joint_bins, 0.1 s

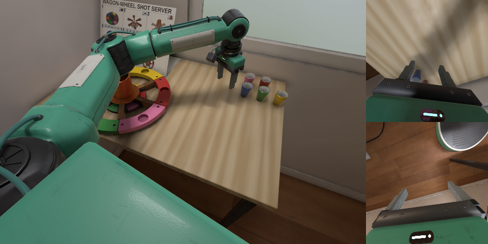R joints 30 117 -29 131 -70 78 -154, 337 -470 968, 0 0 -100, 0 100 0, 110. L joints 83 34 -77 85 82 -94 19, 683 185 903, 8 -5 -100, 50 87 0, 64. Torso joints 531. Base. Head 32 50. Camera 119 39 1317, 54 33 -77, 52 -85 0

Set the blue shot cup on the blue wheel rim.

128 128 128 128 128 128 128 255 129 113 127 106 127 127 121 149 128 128 128 128 128 128
